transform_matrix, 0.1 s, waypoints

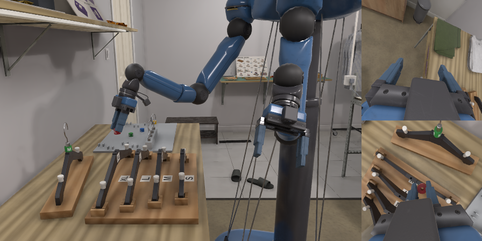R 681 -20 211, 39 18 -90, 43 -90 0, 24. L 335 539 258, 40 51 -77, 91 -31 27, 94. Base. Camera 731 1122 528, -25 -93 -25, -96 26 -2
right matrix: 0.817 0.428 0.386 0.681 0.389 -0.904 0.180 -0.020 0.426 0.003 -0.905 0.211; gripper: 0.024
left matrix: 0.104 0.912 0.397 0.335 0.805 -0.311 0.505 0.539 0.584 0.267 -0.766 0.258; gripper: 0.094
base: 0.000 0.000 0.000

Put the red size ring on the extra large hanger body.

right matrix: 0.820 0.421 0.387 0.695 0.382 -0.907 0.177 0.029 0.426 0.003 -0.905 0.196; gripper: 0.000
left matrix: 0.104 0.912 0.397 0.335 0.805 -0.311 0.505 0.539 0.584 0.267 -0.767 0.259
